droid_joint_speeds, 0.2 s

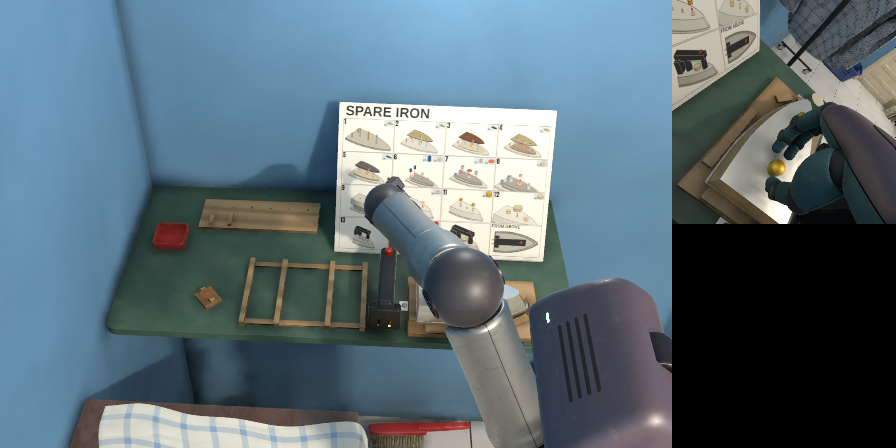R joints -15 28 -38 92 -19 76 111, 453 -208 923, 1 -1 -100, -59 -81 0, 26, tips 15 26 124, 24 67 126, 6 68 125, -10 40 66, -22 39 59. Torso joints 545. Base. Camera -202 623 2014, 56 -48 -67, -66 -75 0

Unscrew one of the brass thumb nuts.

[0.40, 0.57, -0.21, -0.77, 0.97, 1.14, 1.15, 0.82, 0.002, 0.022, 0.000, 0.000, -0.034, 0.000, 0.000, -0.025, 0.000, 0.000, 0.000, 0.000, 0.000, 0.000, 0.000, 0.000, 0.000, 0.000, 0.00]
